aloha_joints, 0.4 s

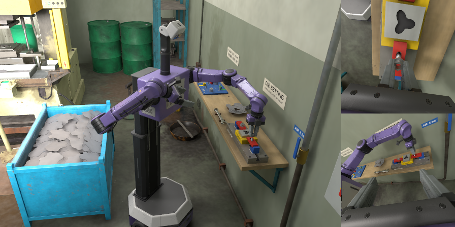R joints 137 102 84 129 118 83 -31, 357 -241 414, 36 82 -44, 80 -51 -31, 94. L joints 99 14 77 58 71 103 139, 620 87 130, -1 0 -100, 78 63 0, 18. Torso joints 789. Base. Camera 1030 -1367 1018, -50 73 -47, 82 57 1
[1.721, 0.251, 1.340, 1.018, 1.235, 1.803, 2.428, 0.19, 2.388, 1.785, 1.474, 2.251, 2.055, 1.443, -0.537, 1.00, 0.789, 0.000, 0.000, 0.000]

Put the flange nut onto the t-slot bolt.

[1.708, 0.186, 1.337, 0.927, 1.235, 1.800, 2.400, 0.00, 2.388, 1.786, 1.474, 2.250, 2.056, 1.443, -0.538, 1.00, 0.789, 0.000, 0.000, 0.000]
